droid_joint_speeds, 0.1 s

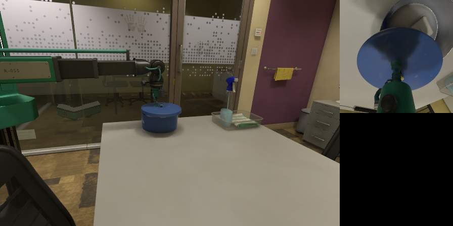R joints -47 92 118 138 0 -92 47, 554 537 130, 0 0 -100, 0 100 0, 0. Torso joints 554. Camera 1024 -225 391, -43 85 -31, 88 47 4

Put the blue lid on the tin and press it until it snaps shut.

[-0.27, -0.03, 0.024, 0.023, 0.00, 0.03, 0.27, 1.00, 0.000]
